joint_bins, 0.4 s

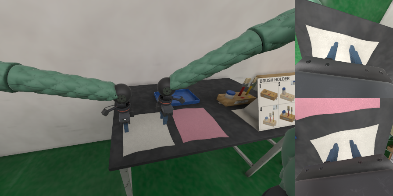R joints -43 135 34 133 103 -56 -18, 560 -234 63, -1 -1 -100, -100 5 1, 36. L joints 107 27 -109 123 97 -73 0, 571 -25 53, 0 0 -100, 100 -5 0, 36. Torso joints 526. Base. Camera 148 -24 506, 81 -22 -55, -27 -96 0

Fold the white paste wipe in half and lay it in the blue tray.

116 130 127 127 115 134 136 83 123 127 124 128 120 131 130 84 128 128 128 128
